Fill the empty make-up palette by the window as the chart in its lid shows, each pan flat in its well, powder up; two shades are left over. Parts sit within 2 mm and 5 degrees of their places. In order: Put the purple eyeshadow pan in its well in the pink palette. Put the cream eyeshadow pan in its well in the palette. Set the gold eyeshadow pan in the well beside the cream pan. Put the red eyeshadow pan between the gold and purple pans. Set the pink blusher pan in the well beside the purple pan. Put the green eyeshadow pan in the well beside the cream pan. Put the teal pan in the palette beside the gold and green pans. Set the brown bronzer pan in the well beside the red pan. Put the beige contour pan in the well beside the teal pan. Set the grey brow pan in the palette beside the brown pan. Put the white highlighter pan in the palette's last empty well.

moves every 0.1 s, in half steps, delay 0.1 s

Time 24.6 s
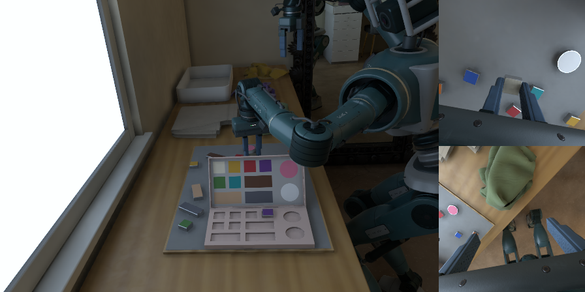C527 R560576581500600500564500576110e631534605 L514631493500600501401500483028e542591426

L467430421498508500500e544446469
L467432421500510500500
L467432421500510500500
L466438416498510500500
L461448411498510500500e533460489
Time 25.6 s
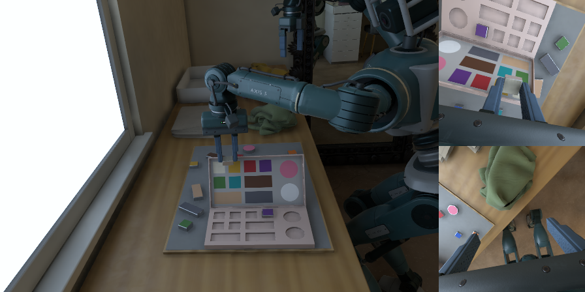C527 R560576581500600500564500576110e631534605 L495613450500600501400500501028e560568416

L470590444498506500500
L476590453500506500500
L481586465500506502500
L490570479
L496550491
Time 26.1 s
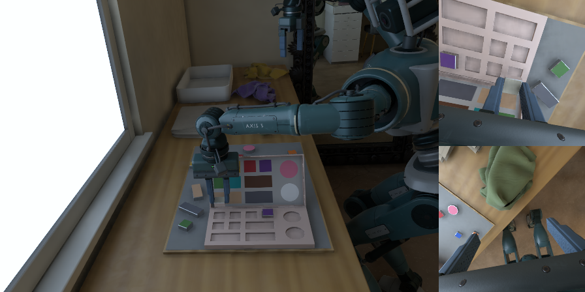C527 R560576581500600500564500576110e631534605 L488635438500600500400500505028e559572416

L498526498
L500510500
L500502500
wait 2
L498500502500502500500
L497502505
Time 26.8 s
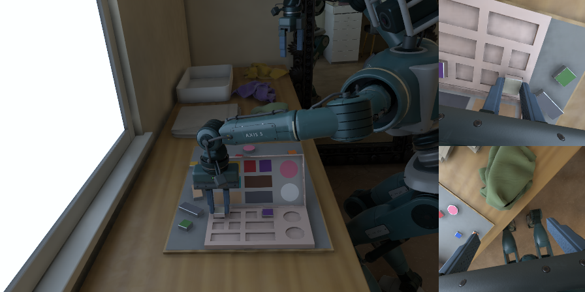C527 R560576581500600500564500576110e631534605 L488640437500600500400500505028e559573416

L497506505500502498500
L498508502
L498508500500500500500
L500510500
L502510500
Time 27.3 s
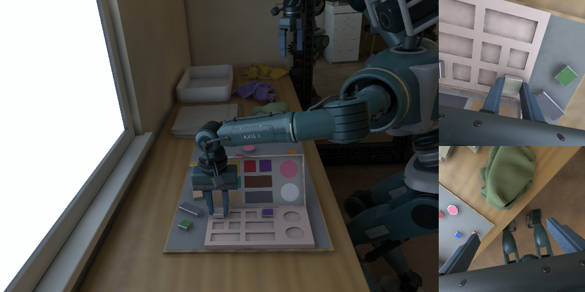C527 R560576581500600500564500576110e631534605 L487642438500600500400500507028e557574416

L502508500
hold
hold
hold
L500500500500500500504
hold
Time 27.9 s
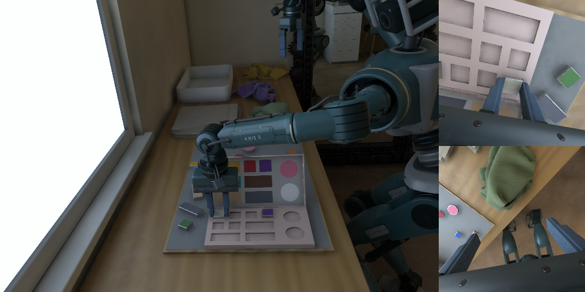C527 R560576581500600500564500576110e631534605 L487643438500600500400500506028e557574416

L498492500
L498480500
L487464505
L464452514500502500500
L437454527500504500513
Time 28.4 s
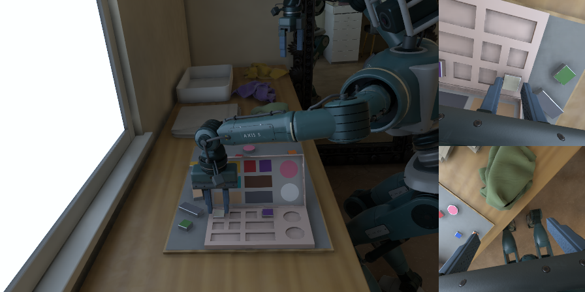C527 R560576581500600500564500576110e631534605 L486639438500600500400500507032e557574417

L414462536498504502500
L414476552
L426488571500502500500
L449494591
L468498604
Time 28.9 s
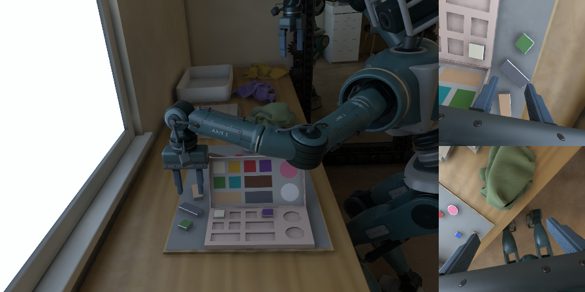C527 R560576581500600500564500576110e631534605 L468631449500600500400500509045e538596431

L485502609498498502500
L493508611500496502500
L499512611e474514552
L504514610500496500500e482506545
L506512608500496500500e481504549
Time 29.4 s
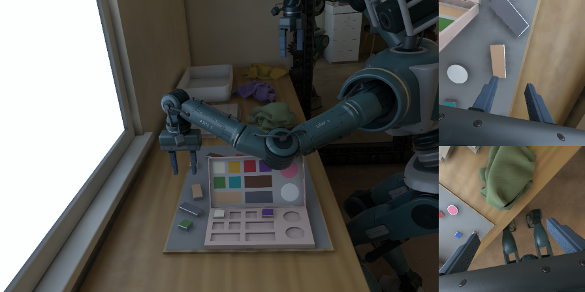C527 R560576581500600500564500576110e631534605 L464632477500600500400500508045e528604448

L508510610502494500500e480502553
L507510604502492500500e481502555
L507512594500492500500
L505516575500494500500
L504520546
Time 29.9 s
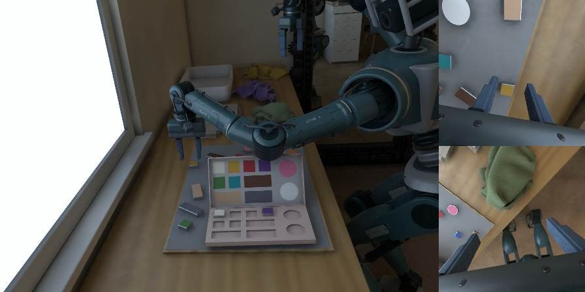C527 R560576581500600500564500576110e631534605 L466635504500600500400500502045e523604462

L501516521
L501510506
hold
L500500500
hold
